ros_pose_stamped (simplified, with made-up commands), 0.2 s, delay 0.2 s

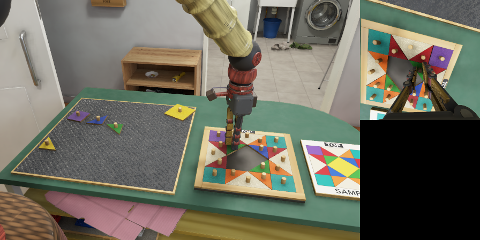R 605 -408 890, 0 0 -100, 95 32 0, 16. Camera -114 -405 1430, 82 19 -55, 22 -98 -1
pose: {position: {x: 0.6054, y: -0.4083, z: 0.8897}, orientation: {x: -0.581, y: -0.814, z: -0.001, w: 0.002}}
gripper: {position: 0.0161}

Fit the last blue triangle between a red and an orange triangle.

pose: {position: {x: 0.6049, y: -0.4077, z: 0.8921}, orientation: {x: -0.581, y: -0.814, z: -0.001, w: 0.001}}
gripper: {position: 0.0263}
